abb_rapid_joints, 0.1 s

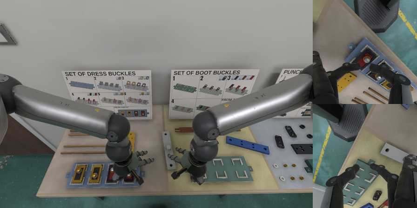R joints 90 34 -118 135 -69 -20 155, 314 -145 81, 0 1 -100, 84 54 1, 25, tips 0 -22 145, 23 97 134, 0 21 147, -23 100 131. L joints 85 25 -115 126 -70 -19 135, 335 99 61, 1 0 -100, -59 81 0, 18, tips 0 19 129, 23 -103 129, 0 -17 131, -23 -101 131. Torso joints 793. Base. Head -3 49. Camera 133 -3 717, 66 -3 -75, -5 -100 0
T_ROB_R: MoveAbsJ [89.5,33.9,-117.8,134.9,-68.8,-20.2,154.8], vmax, fine, tool0;
T_ROB_R: g_MoveTo 25.0;
T_ROB_R: Set_thumb [0.0,-22.1,145.0];
T_ROB_R: Set_index [23.0,97.5,133.6];
T_ROB_R: Set_middle [0.0,20.5,146.9];
T_ROB_R: Set_ring [-23.0,100.4,131.2];
T_ROB_L: MoveAbsJ [85.3,24.6,-114.7,125.8,-70.5,-19.4,134.9], vmax, fine, tool0;
T_ROB_L: g_MoveTo 18.2;
T_ROB_L: Set_thumb [0.0,19.1,129.0];
T_ROB_L: Set_index [23.0,-102.5,129.3];
T_ROB_L: Set_middle [0.0,-16.8,130.6];
T_ROB_L: Set_ring [-23.0,-100.7,131.0];
Set_torso [793.5];
Set_base [0.0,0.0,0.0];
Set_head [-3.0,48.6];

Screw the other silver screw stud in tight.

T_ROB_R: MoveAbsJ [89.5,33.8,-117.8,134.8,-68.9,-20.1,154.9], vmax, fine, tool0;
T_ROB_R: g_MoveTo 25.2;
T_ROB_R: Set_thumb [0.0,-21.6,145.0];
T_ROB_R: Set_index [23.0,101.3,129.9];
T_ROB_R: Set_middle [0.0,20.8,146.9];
T_ROB_R: Set_ring [-23.0,103.3,128.3];
T_ROB_L: MoveAbsJ [84.9,24.9,-114.9,125.5,-70.1,-19.9,134.4], vmax, fine, tool0;
T_ROB_L: g_MoveTo 18.1;
T_ROB_L: Set_thumb [0.0,19.4,128.7];
T_ROB_L: Set_index [23.0,-102.6,129.6];
T_ROB_L: Set_middle [0.0,-17.1,130.7];
T_ROB_L: Set_ring [-23.0,-103.1,129.4];
Set_base [0.0,0.1,0.0];
